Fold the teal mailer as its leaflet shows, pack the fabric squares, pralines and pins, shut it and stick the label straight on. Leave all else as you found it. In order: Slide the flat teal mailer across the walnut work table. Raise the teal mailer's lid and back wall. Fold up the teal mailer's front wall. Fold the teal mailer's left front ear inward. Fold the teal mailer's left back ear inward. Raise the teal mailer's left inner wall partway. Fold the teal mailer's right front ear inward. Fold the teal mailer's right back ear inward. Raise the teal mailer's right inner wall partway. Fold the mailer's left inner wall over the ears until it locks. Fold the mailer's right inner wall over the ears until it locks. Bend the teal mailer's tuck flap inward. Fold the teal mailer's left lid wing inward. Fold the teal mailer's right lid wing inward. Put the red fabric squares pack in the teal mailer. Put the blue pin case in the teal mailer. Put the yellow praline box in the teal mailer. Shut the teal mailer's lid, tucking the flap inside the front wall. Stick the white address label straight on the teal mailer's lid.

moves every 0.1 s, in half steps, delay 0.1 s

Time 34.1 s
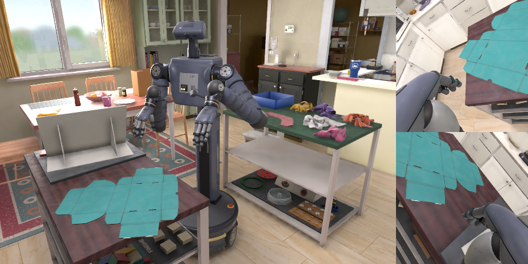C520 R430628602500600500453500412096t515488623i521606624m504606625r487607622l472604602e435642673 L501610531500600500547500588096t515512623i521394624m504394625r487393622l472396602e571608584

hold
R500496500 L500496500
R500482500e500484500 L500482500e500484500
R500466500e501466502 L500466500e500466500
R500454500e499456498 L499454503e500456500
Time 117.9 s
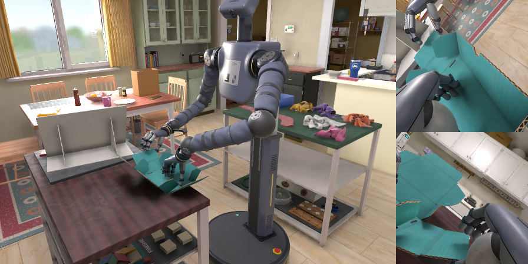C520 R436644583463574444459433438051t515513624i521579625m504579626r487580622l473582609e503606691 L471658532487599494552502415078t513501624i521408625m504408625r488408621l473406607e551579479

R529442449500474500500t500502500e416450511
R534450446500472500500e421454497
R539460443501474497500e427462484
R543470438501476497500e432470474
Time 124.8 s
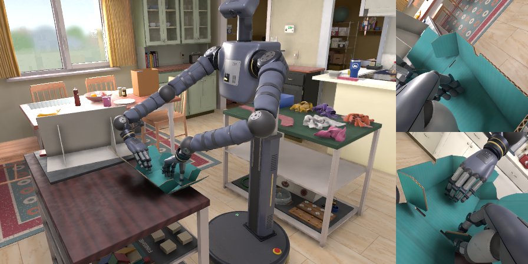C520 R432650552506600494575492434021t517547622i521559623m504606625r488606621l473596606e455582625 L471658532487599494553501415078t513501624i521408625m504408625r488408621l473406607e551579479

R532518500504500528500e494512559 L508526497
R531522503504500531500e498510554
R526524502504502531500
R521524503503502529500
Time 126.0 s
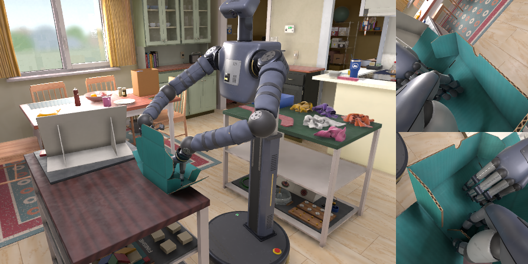C520 R440655553467594500570524433021t519546623i521559623m504605625r488606621l473598605e454585640 L471658532487599493553501415078t512501624i520408625m504408625r488408621l473406607e551579479

L507524496t503497501i501500501
L507514496t503498501i501499501m500499501r500499500l500499500
L505502497t503500500i501497500m500497500r500497500l500498499
R497526502508502502500 L503490498t503503500i501497500m500496500r500496500l500497499
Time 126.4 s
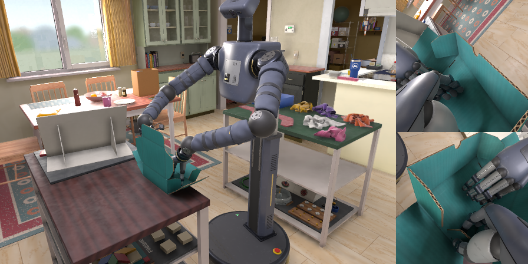C520 R440655553467595499570524433021t519546623i521559623m504605625r488606621l473599605e454585641 L471658532487599493552501415077t512499624i520407625m504407625r488407621l473406607e551579479

L502476499503496501500i501497500
R497526507 L506456498504478507500
L514444500507458510500
L517438501509450513500
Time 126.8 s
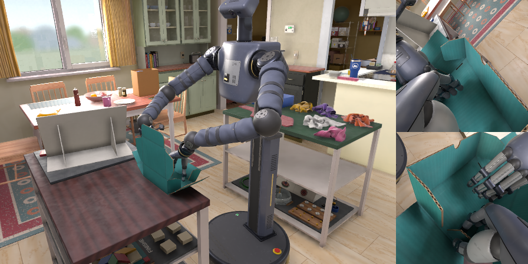C520 R440655552468595500570523432021t519546623i521559623m504605625r488606621l473599605e454585641 L473651532485599494562505422084t515503624i521404625m504404625r488404622l472403606e555577476

L516438499509452513500
L514450493509456511500
L517464489508460509500
L519474485508462509500
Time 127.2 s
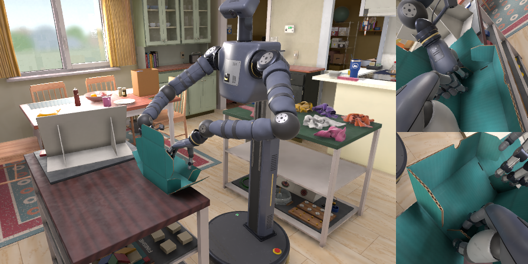C520 R440655552468595500570524432021t519546623i521559623m504605625r488606621l473599605e454585641 L477638531478597494584516448084t515503624i521403625m504404625r488404621l472403606e570580475

L523480480508464509500
L531488474510462508500
L537492468512458507500
L542498465513452508500
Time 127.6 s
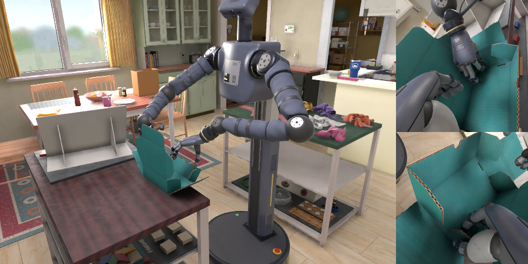C520 R440655552468595500570524432021t519546623i521559623m504605625r488606621l473599605e454585641 L484633527473596494594525476084t515503624i521403625m504404625r488404621l472403606e583583478

L545504460514450507500e568506519
L550510457515448504500e562498517
L549510455514448503500
L551508454512448499500
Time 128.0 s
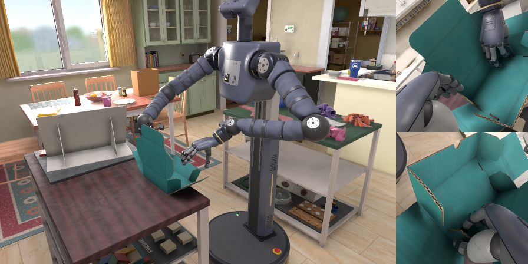C520 R440655552468595500570524432021t519546623i521559623m504605625r488606621l473599605e454586641 L495634518471595493594530516084t515503624i521404625m504404625r488404621l472403606e598584482

L551506454512446497500
L548506456511448495500
L543510459510450493500
L535516467507454493500
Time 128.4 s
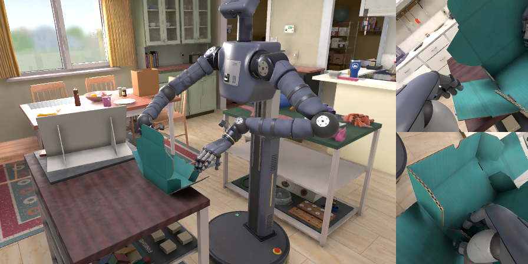C520 R440655552468595500570524432021t519546623i521559623m504605625r488606621l473599605e454586641 L507634509475596491581526553084t515503624i521404625m504404625r488404621l472403606e607583485

L528522477506460491500e498524518
L520532487507464488500
L513540491506464487500
L510552501506462487500
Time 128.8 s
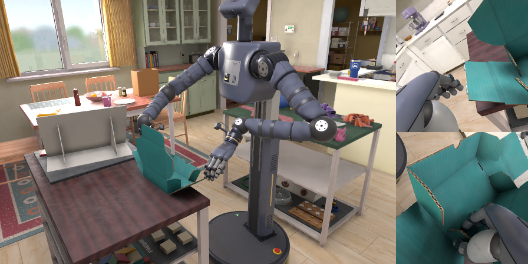C520 R440655552468595500570524432021t519546623i521559623m504605625r488606621l473599605e454585641 L513639504484598490562518577084t515503624i521404625m504404625r488404621l472403606e608588489

L502556511502462489500
L488528522497476495500
L475496531488492503500
L472482533478498510500
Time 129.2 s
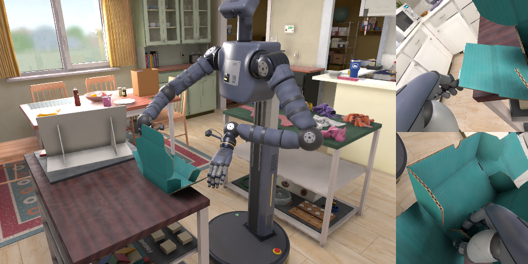C520 R440655552468595500570524432022t519546623i521559623m504606625r488606621l473599605e454586641 L513647508491599487544516588084t515503624i521404625m504404625r488404621l472403606e603602501

L473482532473500513500e475528531
L473486535474504515500e476524528
L471490539478506514500e477526530
L473496542485506510500e476526533
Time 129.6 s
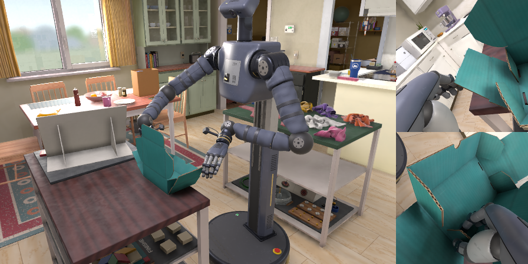C520 R440655552468595500570524432021t519546623i521559623m504605625r488606621l473599605e454585641 L507643515481593468542537583084t515503624i521403625m504404625r488404621l472403606e597608508

L471498543488504508500i500501500e475522534
L467500541490500507500e466524539
L463500534489496505500e458526542
L457500522491496504500e456520534
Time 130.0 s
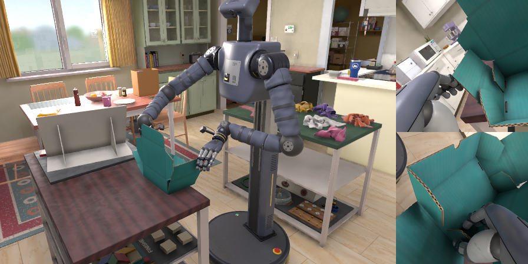C520 R440655552468595500570524432021t519546623i521559623m504605625r488606621l473599605e454585641 L501641524475588460540547578084t515503624i521404625m504404625r488404621l472403606e591614516

L452498508492498506500e458512521
L451500492493504504500e468504502
L453500481495510503500e476498485
L458500480495516503500e487492473
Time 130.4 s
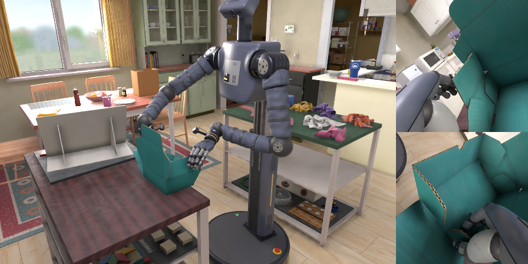C520 R439655552467595500569524432022t519546623i521559623m502606625r488606621l473599605e454585641 L491641525471584454539554575084t515503624i521404625m504404625r488404621l472403606e582617520

L464500486495524503500
L473500496495530503500
L482500505497534502500i501499500
L486502507500536500500
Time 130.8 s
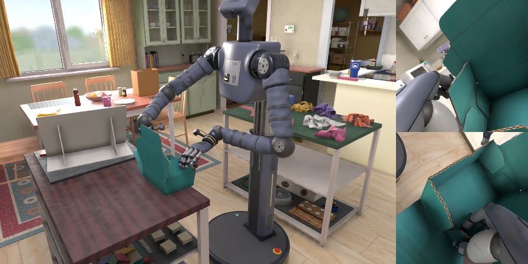C520 R439655552467594500569524432022t519546623i521559623m502606625r488606621l473599605e454585641 L485640523461581457551558564085t514504624i520404625m504404625r488404621l472403606e581614513

L486504507504536495500t502498500
L484504506506536491500t502498501e508468447
L484504506508536490500t502497501i502501501e502464446
L484506506508534487500
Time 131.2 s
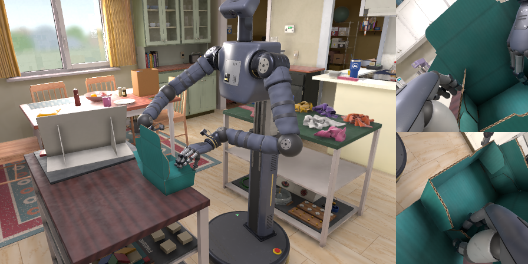C520 R439655552467594500569524432022t519546623i521559623m502606625r488606621l473599605e454586641 L482640525454584471568554550086t515504624i520403625m504404625r488404621l472403606e585608503

L484508506507534486500i503502501
L483510504508532483500
L483514504507530478500
L483516504508528476500t501497500i501502500
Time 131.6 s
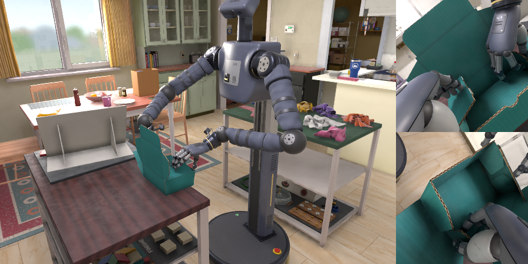C520 R439655552467594500569524432022t519546623i521559623m502606625r488606621l473599605e454585641 L480642527459590486584543534085t516503625i522403626m504404625r488404621l472403606e584601493

L484518501507524474500
L486520500506518469500t500498500
L488522501507514467500i500501500
L492524498507508464500i499500499e450480483
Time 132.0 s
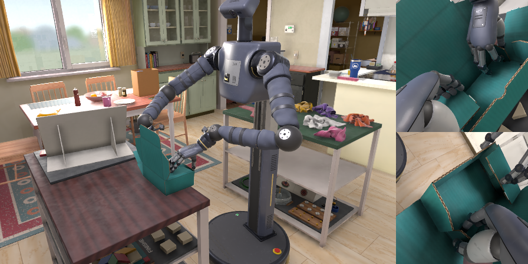C520 R439655552467594500569524432022t519546623i521559623m502606625r488606621l473599605e454585641 L478645528477597496595523521082t516501625i522405626m503403625r488404621l472403606e577595487

L495526496505502465500t499500500i499499500m501501501e452484489
L497518495504500478500t499502500
hold
L499504496501500497500r499502501
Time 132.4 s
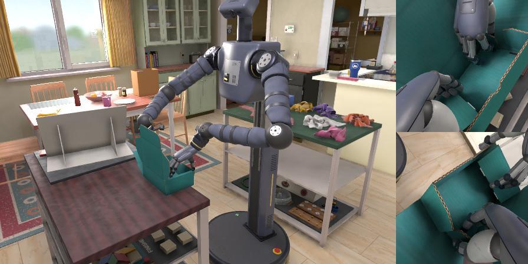C520 R439655552467594500569524432022t519546622i521559623m502607625r488606621l473599605e454585641 L478649528496600499598504518083t516502625i522404626m504404626r488402621l472403606e568592484

hold
L497504495t500504500i500496500m500496500r499499501l500497498
L488504486502504499500r499498501
L482502476502508499500
